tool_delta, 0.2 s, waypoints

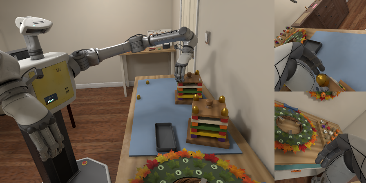R -249 298 352, 0 100 0, 79 0 -61, 30, tips 15 28 134, 25 73 135, 7 74 135, -11 74 132. L 225 386 985, 0 100 0, 54 0 84, 36, tips 14 -24 134, 25 -76 135, 7 -76 135, -12 -76 132. Base. Camera 558, -3 42 91, 100 8 0

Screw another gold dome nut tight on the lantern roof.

R500500500500500500501t500500500i500500500 L500500500500500486500t500500500i500500500m500500500r500499500 B500500500
